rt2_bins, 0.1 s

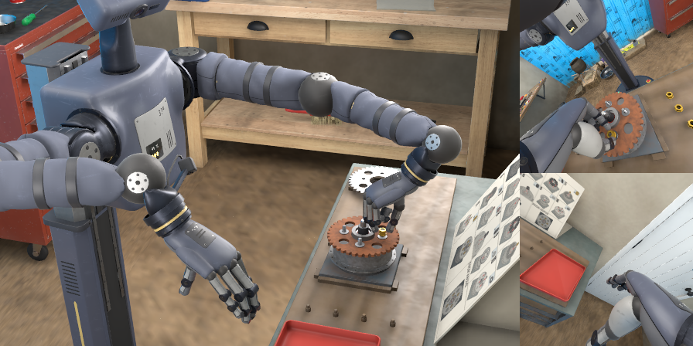R 467 -397 1106, 0 0 -100, 100 0 0, 96, tips 15 -12 123, 21 106 124, 4 106 125, -13 107 122, -28 104 102. L 585 85 974, 0 1 -100, 93 36 0, 5, tips 15 -32 125, 16 -61 126, 7 -44 74, -10 -40 66, -21 -39 59. Base. Camera 939 -1207 1826, -38 79 -48, 91 42 -4

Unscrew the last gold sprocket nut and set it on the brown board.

0 128 128 128 128 128 128 0 128 128 128 128 128 128 128 128 128 128 128 128 128 128 128 128 128 128 128 128 158 250 128 128 128 128 130 127 128 128 128 128 128 128 128 128 128 128 128 128
